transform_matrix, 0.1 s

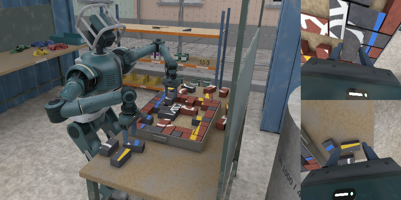R 408 -360 170, -1 0 -100, 0 -100 0, 68. L 378 269 122, 1 0 -100, -100 0 -1, 52. Base. Camera 907 -1246 811, -37 83 -41, 91 41 0
right matrix: 1.000 -0.003 -0.005 0.408 -0.003 -1.000 -0.002 -0.360 -0.005 0.002 -1.000 0.170; gripper: 0.068
left matrix: -0.003 -1.000 0.008 0.378 -1.000 0.003 -0.001 0.269 0.001 -0.008 -1.000 0.122; gripper: 0.052
base: 0.000 0.000 0.000

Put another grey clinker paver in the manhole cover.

right matrix: 1.000 -0.003 -0.005 0.407 -0.003 -1.000 -0.002 -0.360 -0.005 0.002 -1.000 0.170
left matrix: -0.012 -1.000 0.008 0.378 -1.000 0.012 -0.001 0.269 0.001 -0.008 -1.000 0.114; gripper: 0.041
